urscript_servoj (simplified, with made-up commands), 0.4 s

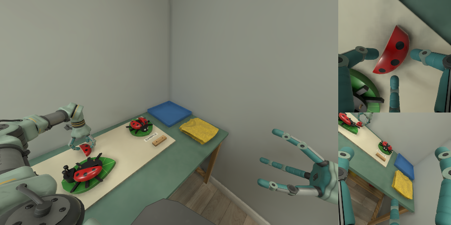R joints 33 53 -17 126 -81 57 -149, 426 -118 292, 23 97 -12, 96 -20 18, 142, tips 0 -82 147, 71 41 147, -71 41 147. L joints 54 89 -68 67 -119 99 -5, 290 720 44, -11 2 -99, 67 74 -6, 61, tips 0 38 141, 34 -19 140, -34 -19 140. Torso joints 267. Base. Camera 103 43 584, 75 40 -53, 47 -88 0
right: servoj([0.5729, 0.9181, -0.3048, 2.1933, -1.4151, 1.0026, -2.5965])
right: rq_move(0)
right: set_thumb([0.000, -0.082, 0.147])
right: set_index([0.071, 0.041, 0.147])
right: set_middle([-0.071, 0.041, 0.147])
left: servoj([0.9375, 1.5531, -1.1804, 1.1687, -2.0759, 1.7223, -0.0846])
left: rq_move(146)
left: set_thumb([0.000, 0.038, 0.141])
left: set_index([0.034, -0.019, 0.140])
left: set_middle([-0.034, -0.019, 0.140])
set_torso([0.267])
set_base([0.000, 0.000, 0.0000])

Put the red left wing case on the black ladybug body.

left: servoj([0.8951, 1.5331, -1.2029, 1.1478, -2.0208, 1.6385, -0.0544])
left: set_index([0.033, -0.019, 0.140])
left: set_middle([-0.033, -0.019, 0.140])
set_base([0.000, 0.000, -0.0003])
